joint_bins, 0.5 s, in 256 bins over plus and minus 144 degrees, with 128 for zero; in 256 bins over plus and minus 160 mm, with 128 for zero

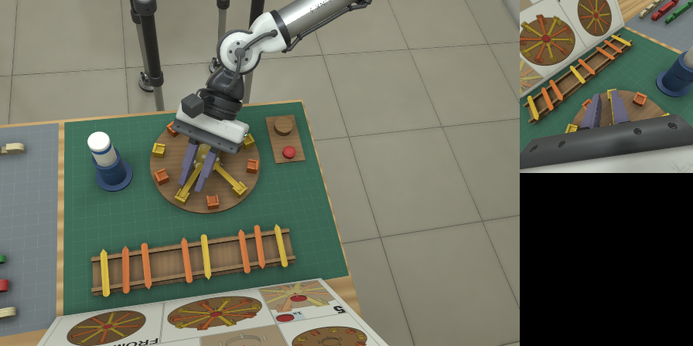R joints -48 102 108 133 144 40 -74, 701 -201 55, 56 -51 -66, -67 -75 1, 19. Torso joints 569. Camera 980 -266 694, -36 25 -90, 35 93 12

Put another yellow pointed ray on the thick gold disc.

144 133 128 108 102 141 125 44 128
